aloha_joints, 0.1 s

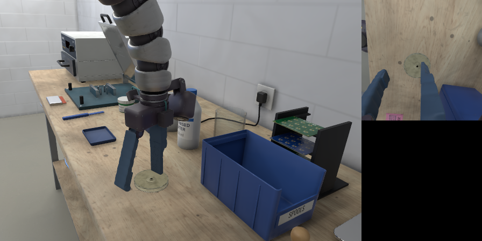R joints -16 17 14 20 -22 15 79, 602 29 35, 4 2 -100, 94 35 5, 99. Torso joints 292. Camera 321 -526 416, 50 79 -37, 85 -52 4
[-0.273, 0.298, 0.236, 0.355, -0.385, 0.256, 1.381, 0.85, 0.292]

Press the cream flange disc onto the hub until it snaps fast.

[-0.266, 0.300, 0.228, 0.356, -0.389, 0.268, 1.391, 0.85, 0.292]
